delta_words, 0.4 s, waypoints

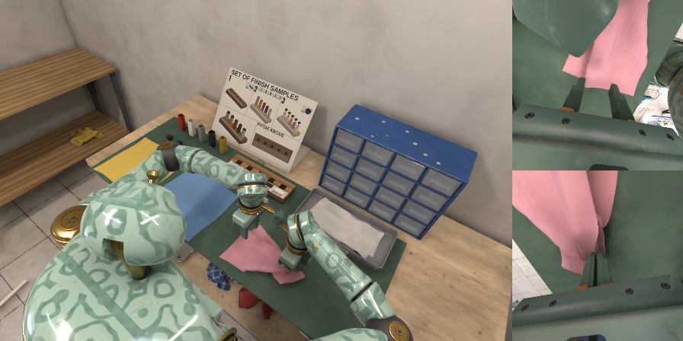R 148 852 423, -1 100 -1, 62 1 79, 2. L 18 804 516, 1 100 0, -61 0 -79, 40. Base. Camera 884, 3 72 69, 100 -5 0

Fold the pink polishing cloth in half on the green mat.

R right 1 down 3 tipaway 0 open 1 L right 2 down 2 near 2 tipaway 0 B500500500
